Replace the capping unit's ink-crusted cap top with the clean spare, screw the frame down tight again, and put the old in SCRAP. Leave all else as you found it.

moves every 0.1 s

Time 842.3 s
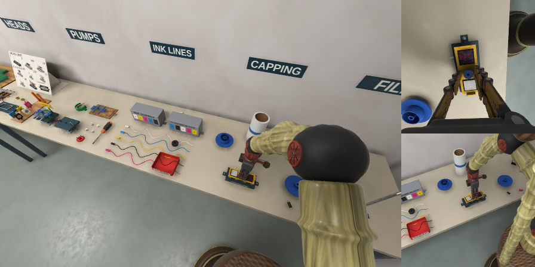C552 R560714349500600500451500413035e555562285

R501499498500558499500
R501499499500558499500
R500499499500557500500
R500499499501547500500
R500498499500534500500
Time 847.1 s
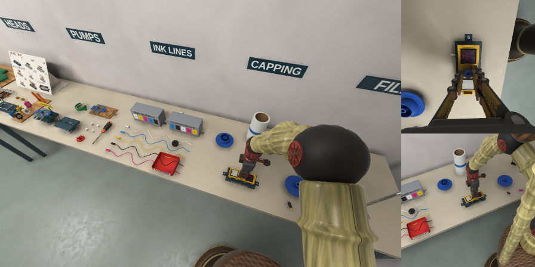C552 R560714349500600500463500407023e555562284

R502499498500563500500
R502499497500563500500
R502499497500563499500
R502499497499563499500
R502499497499563500500
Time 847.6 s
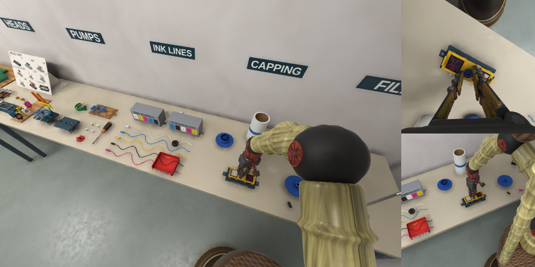C552 R560714349500600500400500490023e555562284

R501499497500561500500
R501499497500551499500
R501499498500538499500
R501499498500521500500
R501499498500509500500
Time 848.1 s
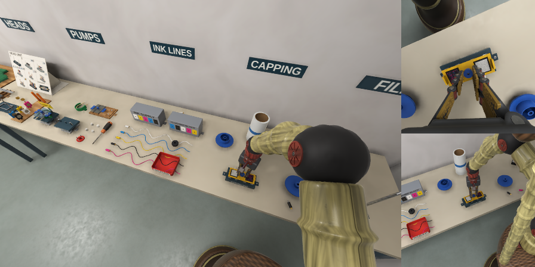C552 R560714349500600500421499562023e555562284

hold
hold
R501499498500499500500
R501499498500495499500
R501499498500487499500
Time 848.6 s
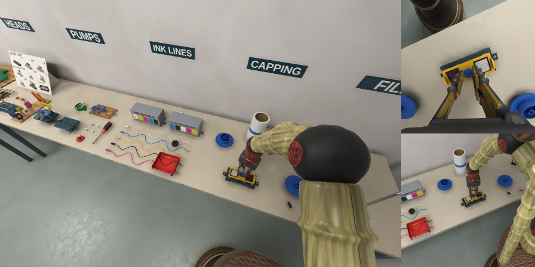C552 R560714349500600500420500560023e555562284

R501499498500477500500
R501499498500461500500
R501499498500447500500
R501499498500440500500
R501499497500439500500
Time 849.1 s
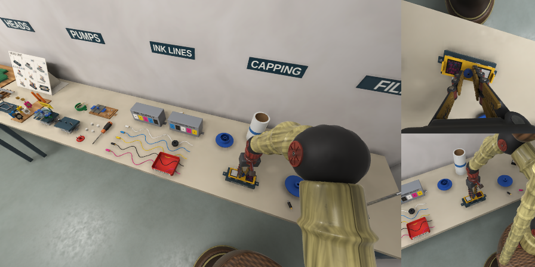C552 R560714349500600501400500503023e555562284

R501498497500438500500
R501498497500438500500
R502498497500439499500
R502498497500439499500
R502498497500438499500
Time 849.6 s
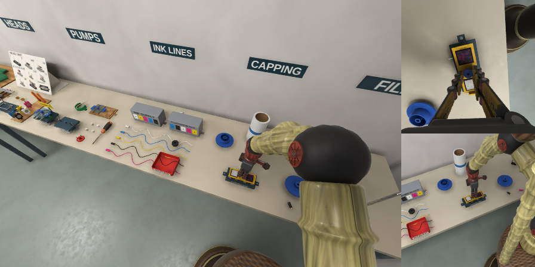C552 R560714349500600501461500408023e555562284

R502498498500438500500
R502498498500438500500
R502497498500439499500
R502497498500439499500
R502496498500440499500
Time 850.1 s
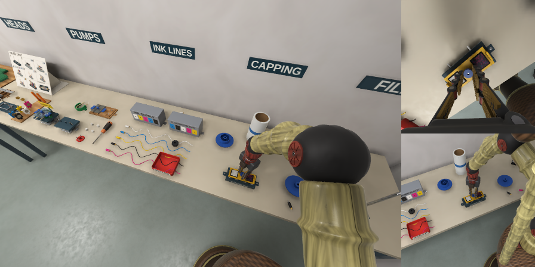C552 R560714349500600500564500423023e555562284

R502495498500450500500
R502495499500464500500
R502495499500480500500
hold
R502497499501499499500
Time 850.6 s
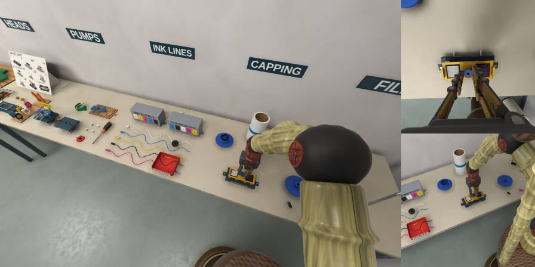C552 R560713349499600500595501468023e555561284

hold
hold
R502492499
R501485497
R498482488
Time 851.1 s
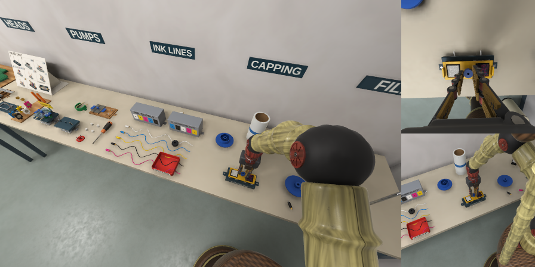C552 R560711348500600500595500469023e555560282

R494486477
R488495465
R486504461
R489520466
R493532477
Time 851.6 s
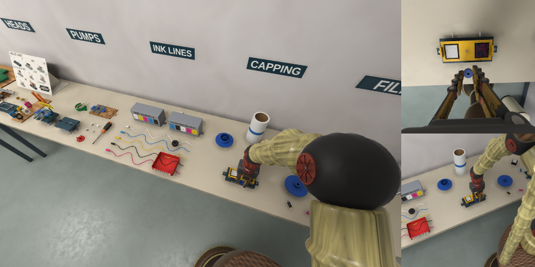C551 R555711334501600501595500468023e552555275

R497536488499500501500
R499531496
R500522498
R500513497
R500505498
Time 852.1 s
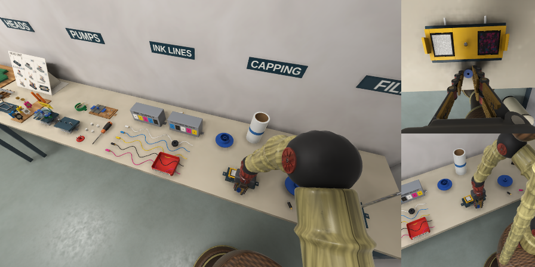C552 R554726331500600500595500468023e552564283

hold
hold
R500499499500500500540
R500499499500500500540
R500499499500500500540
R500499499500500500540
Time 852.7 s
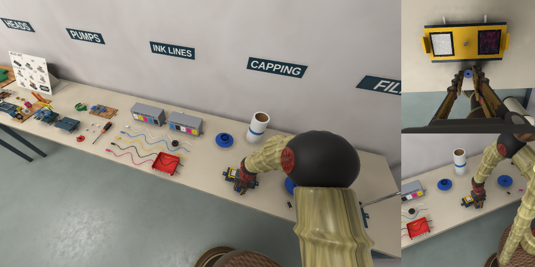C552 R554727331500600500595500468025e552564283

R500499499500500500540
R501498499500500500537
hold
hold
hold
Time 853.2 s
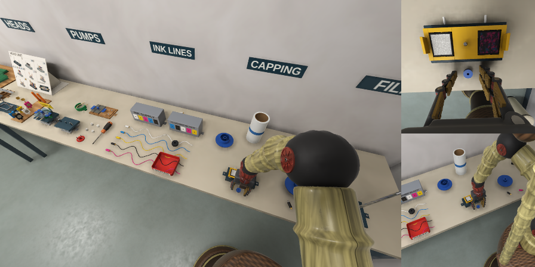C552 R554727331500600500595500468065e552564283

hold
R500495499
R500488498
R500479499501505500500
R501472500501514500500
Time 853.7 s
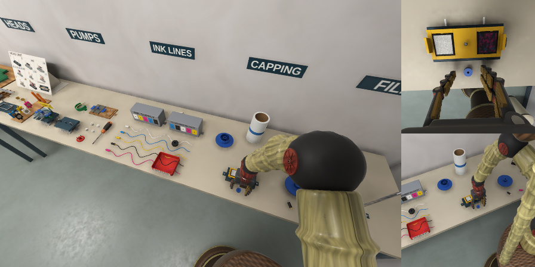C552 R554724331500600500595500468068e552561280

R502470503500525500500
R503473506499534500500
R503479509500539500500
R504484512500541500500
R505488513500541500500
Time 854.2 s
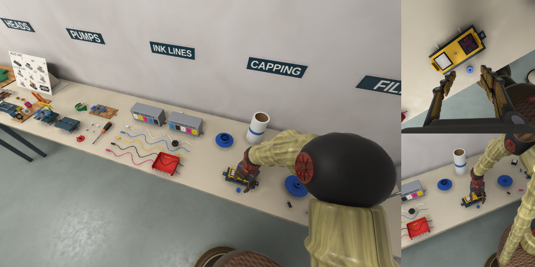C552 R555711335500600500559500420068e552556275

R506492515500542500500
R506496515500542500500
R507498518500541500500
R507501519500537500500
R507505520501532499500
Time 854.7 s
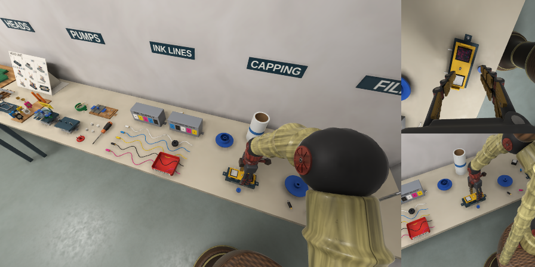C552 R558710344500600500491500400068e554558280

R506511516501523499500
R504516509500514500500
R502517502500507500500
R501514499
R500508498
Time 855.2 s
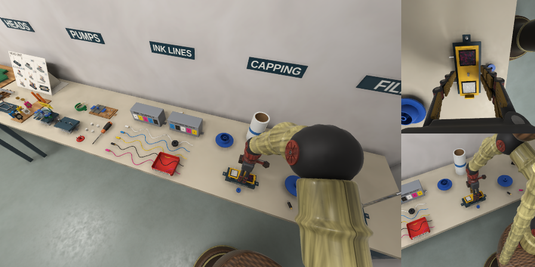C552 R560717349500600499467500406068e555564286

hold
hold
hold
R500498499500500500485
hold
hold
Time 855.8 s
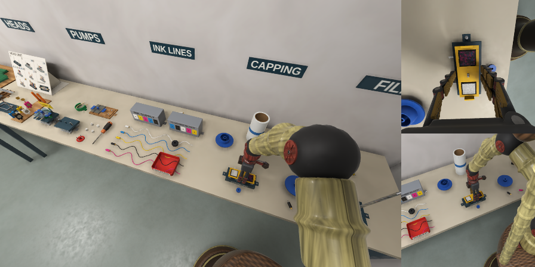C552 R560718349500600500467500406068e555565287

hold
hold
hold
hold
hold
